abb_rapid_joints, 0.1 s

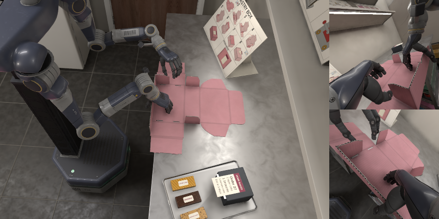R joints 11 25 -38 92 15 -89 17, 468 -54 31, -27 1 -96, 93 25 -26, 83, tips 15 -2 125, 21 96 125, 4 97 125, -12 97 122, -28 97 106. L joints 50 19 -47 87 73 -63 -52, 522 115 78, 20 -51 -84, -66 55 -50, 50, tips 16 -15 124, 21 -80 126, 4 -79 125, -13 -80 122, -28 -82 109. Torso joints 639. Base. Camera 530 -801 1130, -2 56 -83, 100 6 2
T_ROB_R: MoveAbsJ [11.2,25.2,-38.3,91.8,14.6,-89.0,17.3], vmax, fine, tool0;
T_ROB_R: g_MoveTo 83.4;
T_ROB_R: Set_thumb [14.8,-1.7,124.6];
T_ROB_R: Set_index [20.9,96.3,125.0];
T_ROB_R: Set_middle [3.8,97.0,125.0];
T_ROB_R: Set_ring [-12.3,96.6,121.6];
T_ROB_R: Set_little [-27.9,97.1,106.1];
T_ROB_L: MoveAbsJ [50.0,18.8,-46.7,86.9,73.3,-62.7,-51.8], vmax, fine, tool0;
T_ROB_L: g_MoveTo 50.1;
T_ROB_L: Set_thumb [15.6,-14.5,123.8];
T_ROB_L: Set_index [20.8,-79.9,125.8];
T_ROB_L: Set_middle [3.6,-79.4,124.9];
T_ROB_L: Set_ring [-12.6,-79.8,121.7];
T_ROB_L: Set_little [-27.8,-82.1,109.3];
Set_torso [639.5];
Set_base [0.0,0.0,0.0];

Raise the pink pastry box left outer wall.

T_ROB_R: MoveAbsJ [10.9,25.4,-38.1,89.2,15.7,-90.2,17.5], vmax, fine, tool0;
T_ROB_R: g_MoveTo 80.3;
T_ROB_R: Set_thumb [14.8,-1.1,124.6];
T_ROB_R: Set_index [20.9,96.4,125.0];
T_ROB_R: Set_middle [1.9,92.7,127.9];
T_ROB_R: Set_ring [-12.2,96.8,121.6];
T_ROB_R: Set_little [-27.8,97.4,106.2];
T_ROB_L: MoveAbsJ [50.7,19.0,-46.3,86.7,73.6,-63.7,-52.2], vmax, fine, tool0;
T_ROB_L: g_MoveTo 50.3;
T_ROB_L: Set_thumb [15.5,-14.8,124.2];
T_ROB_L: Set_index [20.9,-80.0,125.9];
T_ROB_L: Set_middle [3.5,-79.3,124.9];
T_ROB_L: Set_ring [-12.4,-80.3,121.7];
T_ROB_L: Set_little [-27.7,-82.6,109.2];
Set_torso [638.7];
Set_base [-0.1,0.0,0.0];
